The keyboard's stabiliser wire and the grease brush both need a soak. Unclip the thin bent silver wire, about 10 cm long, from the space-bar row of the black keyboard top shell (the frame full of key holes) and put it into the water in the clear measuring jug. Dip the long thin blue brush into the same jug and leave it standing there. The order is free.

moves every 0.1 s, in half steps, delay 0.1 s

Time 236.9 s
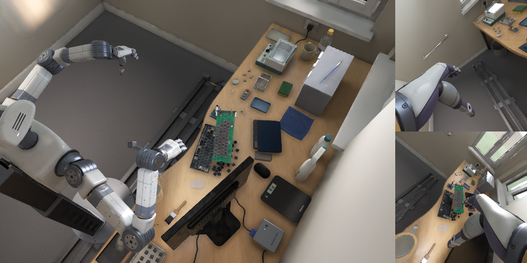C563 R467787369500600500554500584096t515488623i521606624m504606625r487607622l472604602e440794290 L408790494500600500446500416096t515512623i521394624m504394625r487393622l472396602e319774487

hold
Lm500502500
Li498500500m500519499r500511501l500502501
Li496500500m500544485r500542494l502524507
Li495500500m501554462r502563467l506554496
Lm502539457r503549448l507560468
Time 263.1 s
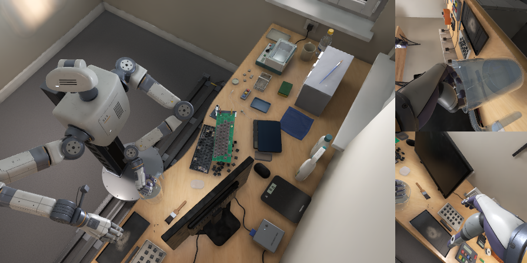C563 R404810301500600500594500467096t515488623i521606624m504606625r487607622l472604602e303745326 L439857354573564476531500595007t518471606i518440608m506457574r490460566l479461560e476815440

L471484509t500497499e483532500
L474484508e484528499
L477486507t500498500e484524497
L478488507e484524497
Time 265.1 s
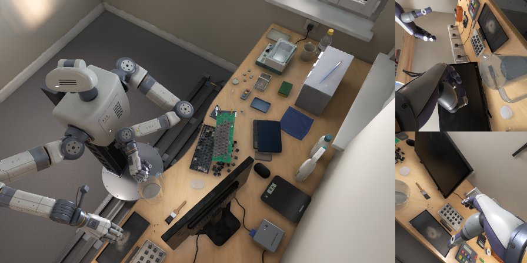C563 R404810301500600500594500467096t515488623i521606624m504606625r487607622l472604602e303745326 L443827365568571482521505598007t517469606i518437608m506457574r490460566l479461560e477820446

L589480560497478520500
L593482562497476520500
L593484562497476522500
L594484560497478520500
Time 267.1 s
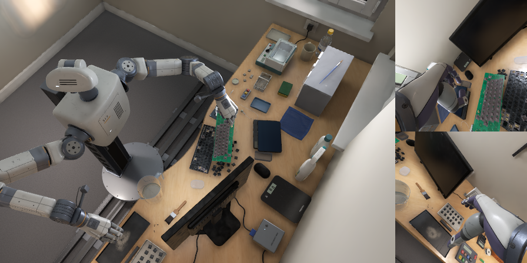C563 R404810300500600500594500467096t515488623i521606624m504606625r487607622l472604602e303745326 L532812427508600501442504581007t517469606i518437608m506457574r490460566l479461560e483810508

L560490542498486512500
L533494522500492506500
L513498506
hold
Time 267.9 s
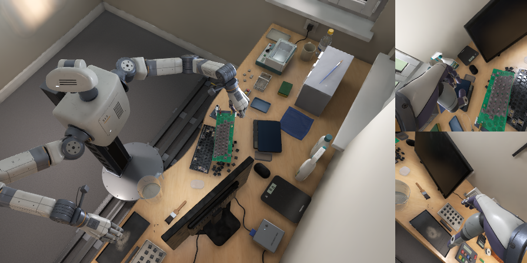C563 R404810301500600500594500467096t515488623i521606624m504606625r487607622l472604602e303745326 L542810434500600500435500576007t517469606i518437608m506457574r490460566l479461560e484806507

L499500502 B502512493
B503518489
B503525484
B504531481
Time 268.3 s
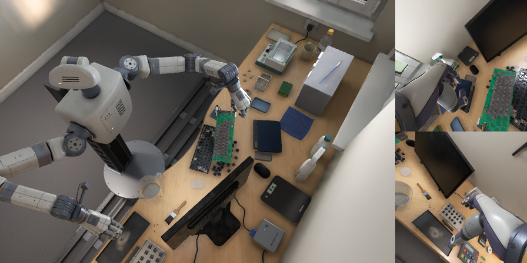C563 R404810306500600500593500464096t515488623i521606624m504606625r487607622l472604602e303745335 L545810435500600500437500578007t517469606i518437608m506457574r490460566l479461560e491806510

B505538478
B505543475
B505549471
B504553469
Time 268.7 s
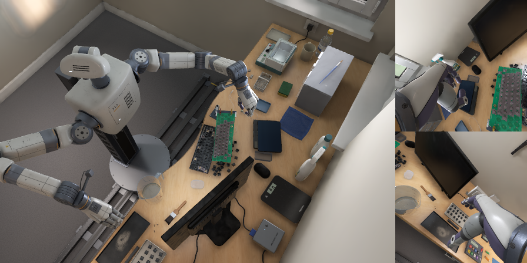C563 R404810319500600500590500457096t515488623i521606624m504606625r487607622l472604602e306745356 L555810437500600500443500583007t517469606i518437608m506457574r490460566l479461560e506806516

B502558466
B501562464
B500565462
B498569461
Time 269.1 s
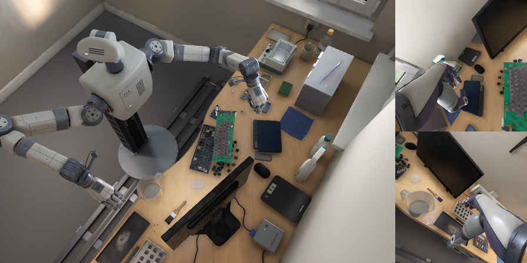C563 R403810340500600500585500447096t515488623i521606624m504606625r487607622l472604602e310745387 L566810441500600500453500588007t517469606i518437608m506457574r490460566l479461560e526806525

L502502501 B496570460
B494572459
B491572458
B489571459
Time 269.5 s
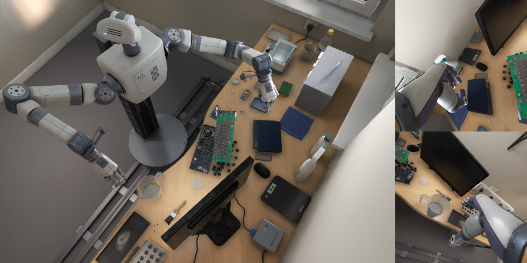C563 R404810367500600500578500437096t515488623i521606624m504606625r487607622l472604602e316745425 L578810447500600500464500593007t517469606i518437608m506457574r490460566l479461560e548806535

B487570459
B485568460
B483566461
B482563463
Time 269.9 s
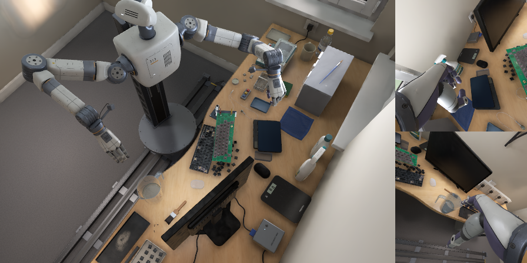C563 R404810395500600500569500428096t515488623i521606624m504606625r487607622l472604602e324745463 L586810453500600500476500597007t517469606i518437608m506457574r490460566l479461560e568806544

B482559465
B481555467
B481551468
B482545471
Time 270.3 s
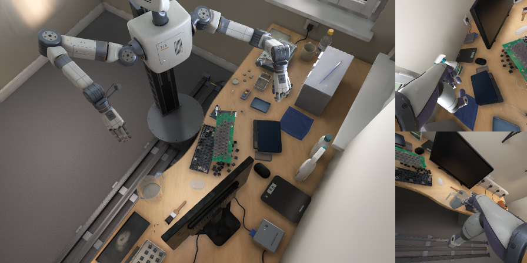C563 R404810420500600500562500421096t515488623i521606624m504606625r487607622l472604602e332745496 L592810459500600500486500599007t517469606i518437608m506457574r490460566l479461560e583806551

B483538475
B484534478
B487528482
B489522486
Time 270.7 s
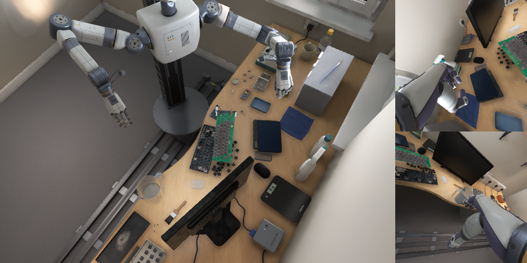C563 R405810437500600500556500417096t515488623i521606624m504606625r487607622l472604602e338745518 L594810464500600500493500600007t517469606i518437608m506457574r490460566l479461560e591806556

B491516489
B495510493
B498505497
hold
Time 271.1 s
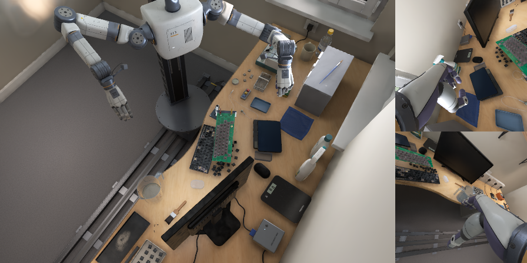C563 R405810443500600500554500416096t515488623i521606624m504606625r487607622l472604602e340745525 L595810465500600500495500600007t517469606i518437608m506457574r490460566l479461560e594806558

hold
hold
hold
hold
